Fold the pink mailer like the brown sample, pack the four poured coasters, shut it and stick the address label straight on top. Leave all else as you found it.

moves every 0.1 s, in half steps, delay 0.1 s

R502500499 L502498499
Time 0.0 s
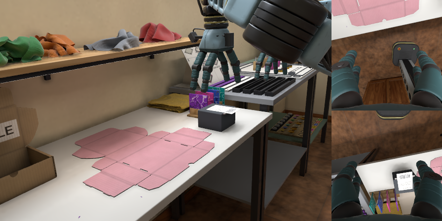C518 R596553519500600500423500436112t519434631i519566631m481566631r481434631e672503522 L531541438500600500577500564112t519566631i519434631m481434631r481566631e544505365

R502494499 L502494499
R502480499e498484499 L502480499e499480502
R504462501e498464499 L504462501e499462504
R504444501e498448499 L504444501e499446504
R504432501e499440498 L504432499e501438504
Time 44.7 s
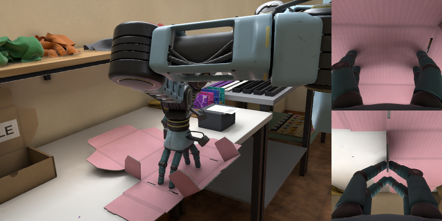C518 R502590483464589529438500422000t518495630i519508631m481506630r481497630e584505491 L505605437500600500439500421112t518566631i519434631m481434631r481566631e489515371

R552488452511512511500
R553498450511514511500
R549506449510516511500 Lt500496502
R546514450510518511500 Lm500503501
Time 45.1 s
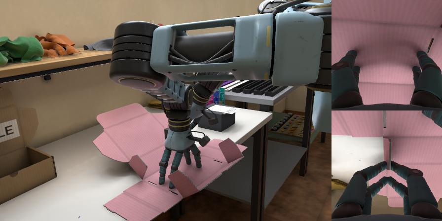C518 R509588477459583538433501426000t518495630i519508631m481506630r481497630e586502492 L506605437500600500438500422112t518566631i519434631m481433631r481565631e489515371

R541524455508518508500e477514486
R534530464506518508500
R524532471505514505500t502522486i500463472 Lt501496501m500504501r500501500
R518532480503510503500 L496510499
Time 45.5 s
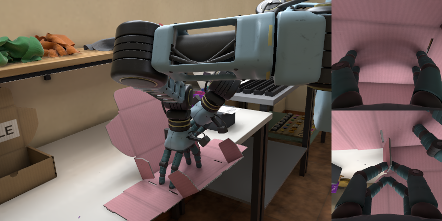C518 R516589471458578546426500432000t517496629i519509631m481506630r481497630e584503490 L506605437499600500438500422112t518566631i519434631m481433630r481565632e489515371

R509530490t501522486i500463473 L496496499
R505530497 L496480499t500492500i500508500m500509501r500495499
R501526502501502498500 L497468497t500488500i500513500m500514501r500489499
L499460498502498501500t500490499i500512500m500512500r500490499
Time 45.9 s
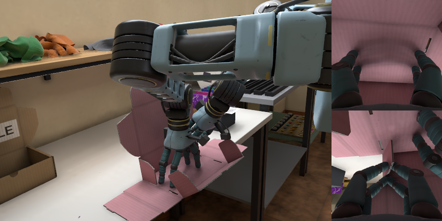C518 R517591468458577548424499435000t518498628i519510631m481506630r481497630e582505489 L505603437499600500439500421106t519560632i519438631m481438631r481563632e489514371

L499460498501500502500t500490499i500511499m500511499r500490499
L500462500503500503500t500489500i500511500m500510500r500489500
L500464500503500503500t500488500i500512500m500511500r500488500
L499464498t500488500i500512500m500512500r500488500
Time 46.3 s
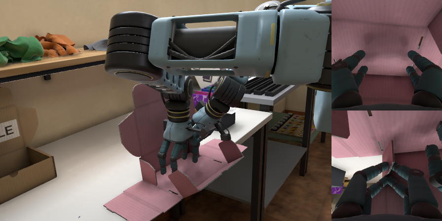C518 R517591468458577548424499435000t518498628i519510632m481506630r481497630e582506489 L505597436498600502439500421078t519547631i519452631m481452631r481549631e488511369

L499464498501500504500t500488500i500512500m500511500r500489500
L501464498501500504500t500488500i500512500m500511500r500488500
L500464500t500488500i500512500m500512500r500488500
L500464500501500502500t500488500i500512500m500512500r500488500e499474489
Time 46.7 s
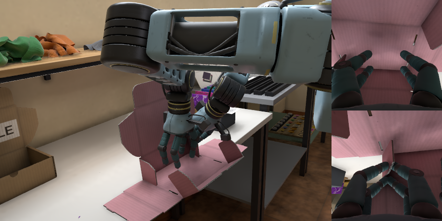C518 R517591468458577548424499435000t518498628i519510632m481506630r481497630e582506489 L505591435496600503439500421050t519532631i519466631m481464631r481536631e487508366

L498464499503500503500t500495500i500512500m500512500r500488500
L499466498t500495500i500505500m500506500r500495500
L499466496501500502500i500505500m500506500r500494500
L500470494501500504500t500494499i500507498m500508498r500492498
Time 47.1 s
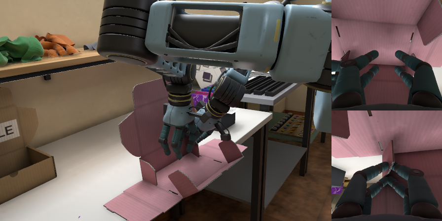C518 R517591468458577548424499435000t518498628i519510632m481506630r481497630e582506489 L505585435495600505439501421030t519523631i519476631m481476631r481525631e487504365

L499474489503500505500t500486495i500522492m500522492r500478492
L500478485503500505500t499500500i500501500m500501500r500498500
L500484477505500505500t500504501
L499490473505500505500
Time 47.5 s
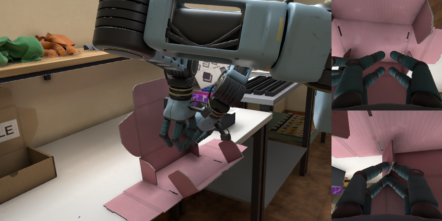C518 R517591468458577548424499435000t518498628i519510632m481506630r481497630e582506489 L505581433492599506439500421012t518516629i519487629m481487629r481514629e487502362

L498494468504500507500
L499496467502500507500
L499494467502500507500
L499494467505500505500i500499500m500499500r500501500
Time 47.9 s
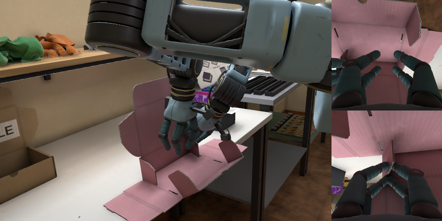C518 R517591468458577548424499435000t518498628i519510632m481506630r481497630e582506489 L504580427488599509439500421025t519521631i519480631m481480631r481520631e486500356

L499494467505498505500
L499496467505498505500e499490465
L499496467504500507500
L499496467504500507500
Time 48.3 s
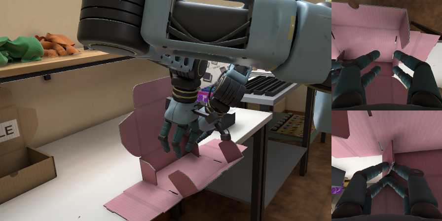C518 R517591468458577548424499435000t518498628i519510632m481506630r481497630e582506489 L504579422485598512439501421026t519521631i519479631m481479631r481521631e485499350

L499496467502500507500
L499496467503500505500
L499494467503500505500
L499496467505500505500
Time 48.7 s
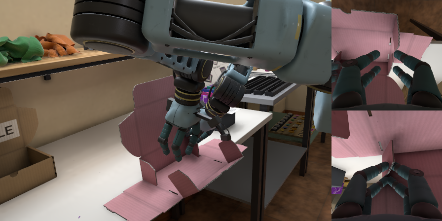C518 R517591468458577548424499435000t518498628i519510632m481506630r481497630e582506489 L504578416482597515439500421026t519521631i519479631m481479631r481521631e485498344

L499496467504500507500
L500500469504500507500
L494522482
L490546497t500495500i500505500m500505500r500495500
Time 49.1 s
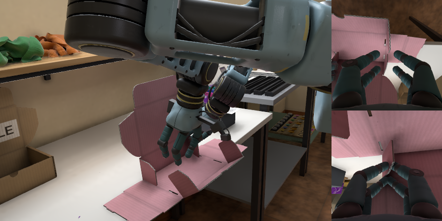C518 R517591468458577548424499435000t518498628i519510632m481506630r481497630e582506489 L503577410478596517439500421026t519521631i519479631m481479631r481521631e485498337

L487558509e493520517
L486552513m500505500r500495500e496516524
L493538511t500495500i500505500m500505500r500495500
L497522510t500495500i500505500m500505500r500495500
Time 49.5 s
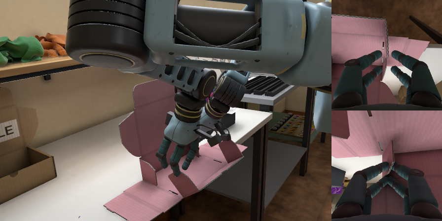C518 R517591468458577548424499435000t518498628i519510632m481506630r481497630e582506489 L501585411477596517439500421016t519516631i519484631m481484631r481516631e485501338

L502512509i500505500m500505500r500495500
L502506509t500495500i500505500m500505500r500495500
Lt500495500i500505500m500505500r500495500
Lt500495500i500505500m500505500r500495500
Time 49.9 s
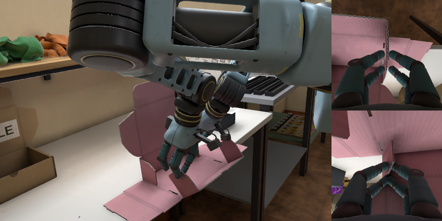C518 R517591468458577548424499435000t518498628i519510632m481506630r481497630e582506489 L501587412477596517439500421005t519511631i519489631m481489631r481511631e484502340

Lt500495500i500505500m500505500r500495500
Lt500499500i500501500m500501500r500499500
Lt500491495i500515492m500514493r500486493
Lt500482489i500528482m500527483r500474483
Lt500476484i500535473m500534474r500466474
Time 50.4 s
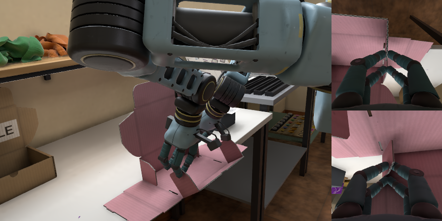C518 R517591468458577548424499435000t518498628i519510632m481506630r481497630e582506489 L501587412477596517439500421000t519507631i519492631m481494631r481506630e484502340

Li500534475
L500500506i500534475
Lt500478486
hold
hold
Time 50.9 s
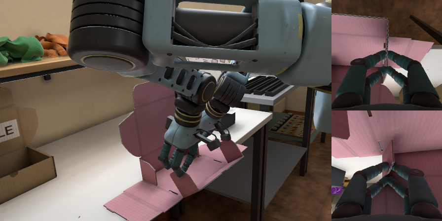C518 R517591468458577548424499435000t518498628i519510632m481506630r481497630e582506489 L501588412477596518439500421000t519506630i519493630m481495630r481505630e484502341

R502518507 L495502505501508502500
R505520505 L487504509503514505500
R505520503 L477506517510514511500
R505520503 L467512524514508518500
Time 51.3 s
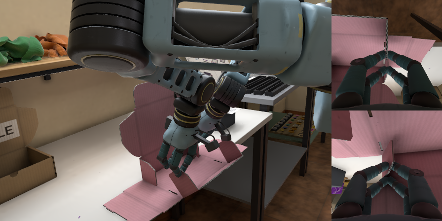C518 R517591468458577548424499435000t518498628i519510632m481507630r481497630e582506489 L500588413477595520436500424000t519505630i519493630m481495630r481505630e484502340

R505518503 L463520530521504524500
L463528530524502527500e497538503
L468532527525500529500e496554499
L474534520524500527500
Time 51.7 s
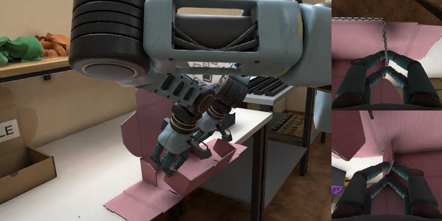C518 R518592467458577549424499435000t518498628i519510632m481507630r481498629e581506489 L495590417467589530433500425000t519505629i519493630m481495630r481505630e484505340

L479532515522500525500
R501516504t500516491i500469481m500473483r500525483 L487530511519500522500
R499510502t500506497i500489495m500490495r500509495 L492528508
R501504498t500499500i500501500m500501500r500499500 L497524505
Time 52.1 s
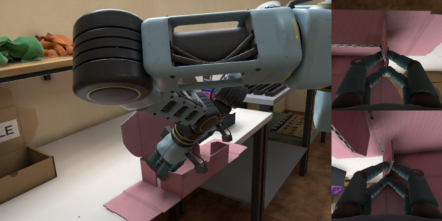C518 R518592467458577549424500435000t518498628i519510632m481507630r481498629e581506489 L491594420456581539434500425000t519505629i519493630m481495630r481505630e484512340

R502502499t500497500i500503500m500503500r500497500 L499520502
R506500502t500495500i500504499m500504499r500494500
R513498506t500484501i500512499m500510500r500481501
R520496511t500482502i500509499r500477502
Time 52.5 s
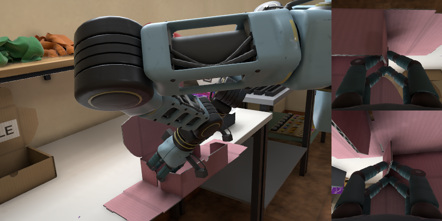C518 R518592467459577548424500435005t519493629i519514632m481512631r481496628e581506489 L491594420454579541434500425000t519505629i519493630m481495630r481504629e484514340

R525496515t500485502i500506500r500477502
R527496515497500497500t500495501m500504500r500492501
R528504505486496484500t500501501r500501501
R526512495473490470500t500502500e528484518
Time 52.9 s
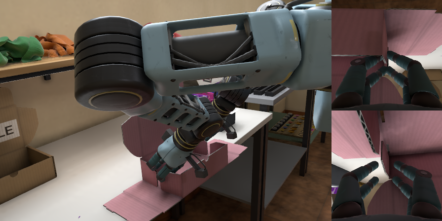C518 R522591469460578547424500435028t519477631i519522631m481520631r481475631e584505491 L491594420454579541433500425000t519505629i519493630m481495630r481504629e484514340

R525516484461486461500e527486515
R524518479455484457500
R523520477454484457500
R519518476453486459500t500505500i500494500m500495500r500506500
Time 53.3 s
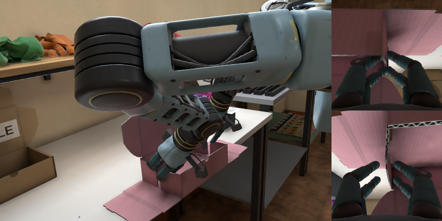C518 R527594466475593528429502430027t519479631i519522631m481521631r481479631e589503494 L491594420454579541433500425000t519505629i519493630m481495630r481504629e484514340

R510514478465490468500
R499508479i500494500r500506500
R491504481t500505500i500494500m500495500r500506500
R486502482t500505500i500494500m500495500r500506500
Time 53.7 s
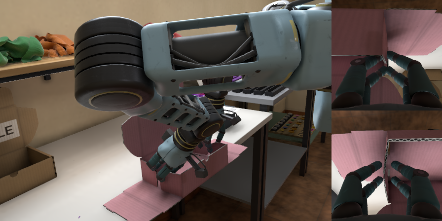C518 R529596463489599510433501426016t519484631i519516631m481517631r481484631e590505495 L491594420454579541433500425000t519505629i519493630m481495630r481504629e484514340

R484502481t500502500i500494500m500495500r500506500
R484502481t500500499i500494500m500495500r500506500
R484504481i500494499m500495500r500506499
R482504481t500502499i500494499m500495500r500506499
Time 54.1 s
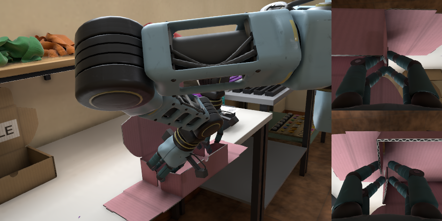C518 R527596460490599510433501426012t518481632i519509631m481511631r481490632e588506493 L491594420454579541433500425000t519505629i519493630m481495630r481504629e484514340

Rt500502499i500496500m500495500
R492504492t500506498i500493497m500493497r500509496
Rt500514494i500481489m500479488r500523487
Rt500523489i500471478m500468477r500535475
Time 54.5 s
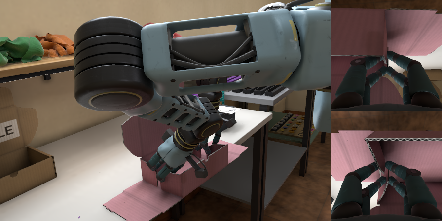C518 R525597458490599510433501426003t518484630i519503630m481508631r481492632e585507492 L491595420454579541433500425000t519505629i519493630m481495630r481504629e484514340

Rt500522488i500472477m500466474r500537472
hold
Rt500520490i500473479m500467475r500536473
Rr500535474
L498514499t500483491i500527483m500526483r500475484
L499508502t500494497i500510495m500510495r500491495
R499502498 L499502502t500501500i500499500m500499500r500501500
Lt500503500i500497500m500497500r500503500
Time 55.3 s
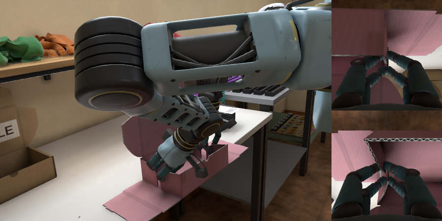C518 R525597458490599510433501426000t518487629i519500628m481507630r481493631e585507492 L491595420454579541433500425000t518506629i519493630m481494630r481505629e484514340

L501500502t500505500i500495500m500495500r500505500
Rr500536473 L504502499495500495500t500513501i500489500m500489500r500514501
L507504496489502487500t500513501i500489500m500489500r500516501
L506508500481502478500t500508501i500493500r500517502
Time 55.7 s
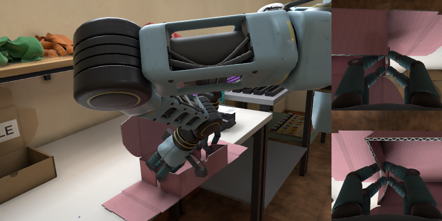C518 R525597458490599510433501426000t518487629i519500628m481507630r481493631e585507492 L491595421454579540434500425009t518512630i519487631m481489631r481509629e484514340

L507510506476500473500r500513501
R502508501 L512508516479500478500r500504501
R502512501 L517504521r500497500
R502514501 L516500519
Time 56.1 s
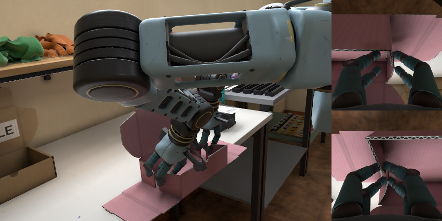C518 R525597458490599510433501426000t518487629i519500628m481507630r481493631e585507492 L493596421465588531433500426024t518520631i519480631m481481631r481526631e483511343

R502516501 L511496511t500497499i500505499m500505499r500495499e500492516
R502516501 L503476503504500501500t500492498i500513496m500512496r500490497e501482498
L498452493506500502500t500489496i500517494m500516494r500486495e501474473
Ri500474480 L484426473506502493500t500492498i500511497m500510497r500491497e505464427
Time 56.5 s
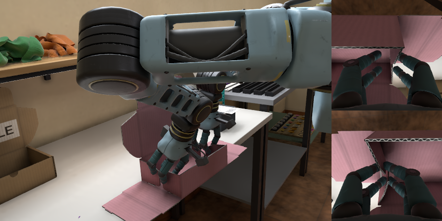C518 R524597458490599510433500426000t518487629i519500628m481507630r481494631e585507492 L494596423467590530433500426018t518518630i519484630m481484630r481520630e484510346

Rt501520490i500473479r500535474 L472414449506506477500i500503500m500504500r500497500e516462378
L465428420507510450500t500509503i500486505m500487505r500508504
L462448401512514424500t500510503
L461464390516518407500t500508502i500488503m500488503
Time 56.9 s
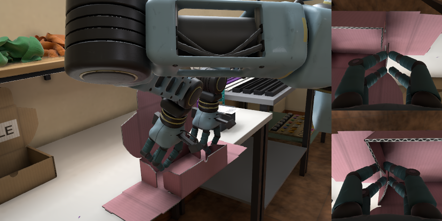C518 R524597458490599510433500426000t518487629i519500628m481507630r481494631e585507492 L491584416477592532432508427004t518512629i519492628m481492628r481513629e485505330

L459474390524518401500
L460500392529516413500r500502500
L460532392530512432500
L460568392532506450500
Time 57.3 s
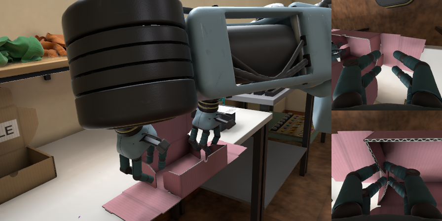C518 R524597458490599510433501426000t518487629i519500628m481507630r481493631e585507492 L486581398526588540439547436023t518520631i519480631m481480631r481519631e494510307

L461592397528502466500
L472598424520500480500
L485594457
L496584482
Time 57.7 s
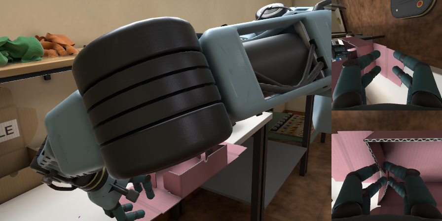C518 R524597458490599510433501426000t518487629i519500628m481507630r481493631e585507492 L480592383547572551452569446024t518520631i519480631m481480631r481520631e497515303

L503574497
L510554509
L520536520
L531516533
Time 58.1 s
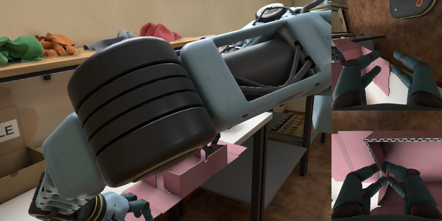C518 R524597458490599510433501426000t518487629i519500628m481507630r481493631e585507492 L480605381548570553453571448024t518520631i519480631m481480631r481520631e494519307

L537500541
L530478535
L521454522
L515428514
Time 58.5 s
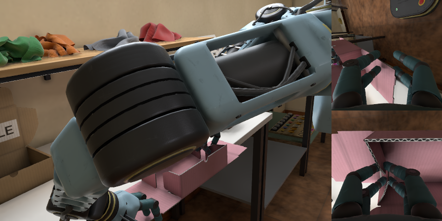C518 R524597458490599510433501426000t518487629i519500628m481507630r481493631e585507492 L485606386547571552452570447024t518520631i519480631m481480631r481520631e494519309

L514410516
L522400525r500499500
L532398535
L542404546
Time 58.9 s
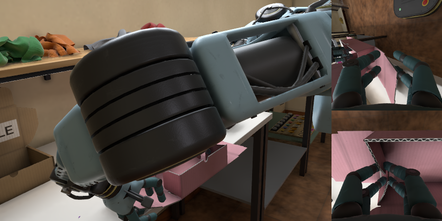C518 R524597458490599510433501426000t518487629i519500628m481507630r481493631e585507492 L487594388547571552452570447024t518520631i519480631m481480631r481522631e497516304

L550412555r500497500
L558426563
L563440568r500496499
L563458568
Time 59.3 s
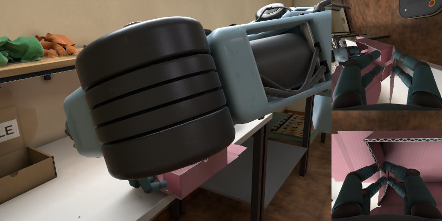C518 R524597458490599510433501426000t518487629i519500628m481507630r481493631e585507492 L494579396547571552452570447024t518520631i519480631m481480631r481522632e498514302

L561474566r500496499
L561486566r500496499
L563496568r500496499
L559512565499500502500e466494557
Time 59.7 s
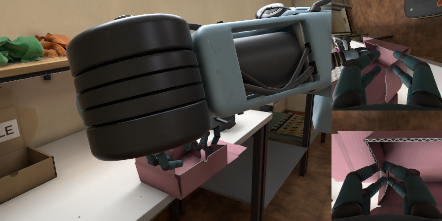C518 R524597458490599510433501426000t518487629i519500628m481507630r481493631e585507492 L504574407547571552452570447024t518520631i519480631m481480631r481520631e494513307

L553528557497500505500
L540542544494500507500
L527550530492500506500
L515550514
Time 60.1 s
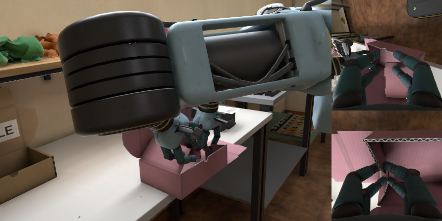C518 R524597458490599510433501426000t518487629i519500628m481507630r481493631e585507492 L512577416545573551451568446024t518520631i519480631m481480631r481519631e489512316

L502538501
L484484481r500502500
L463430459502500499500r500505501
L435408427r500507502
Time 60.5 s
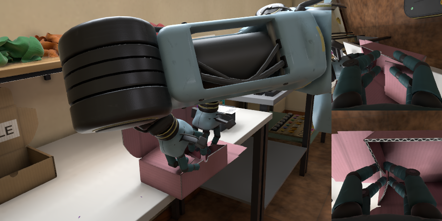C518 R524597458490599510433501426000t518487629i519500628m481507630r481493631e585507492 L513583417544575549450566444024t518520631i519480631m481480631r481514629e488514319

L407418397505500497500r500506502
L385450379506500493500r500505502
L373488371506500491500r500502501
L379540387506502493500r500499500
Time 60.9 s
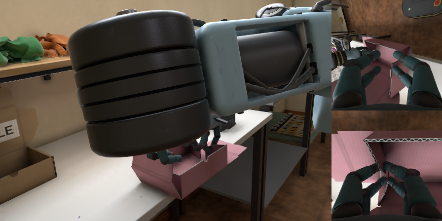C518 R524597458490599510433501426000t518487629i519500628m481507630r481493631e585507492 L500570403545573551451568446024t518520631i519480631m481480631r481521631e496513304

L392586416e495510505
L421620461e471512538
L447632496e457516561
L472602511
